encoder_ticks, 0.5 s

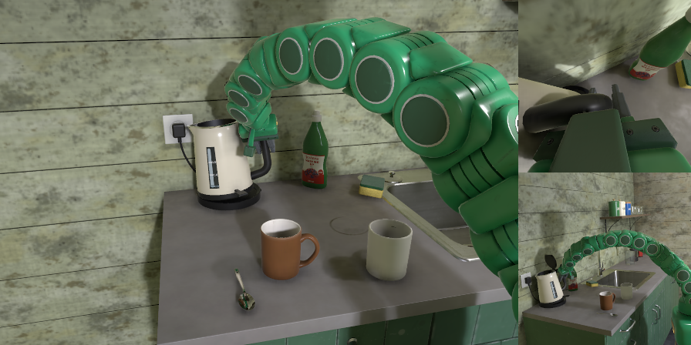R joints 2 16 -5 14 -34 17 57, 903 -89 146, 48 -49 -73, -60 -79 13, 28. Camera 0 446 466, 81 -46 -35, -50 -87 -2
2068,2226,1990,2210,1660,2246,2699,28

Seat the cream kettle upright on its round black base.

2069,2221,1998,2217,1668,2232,2713,0
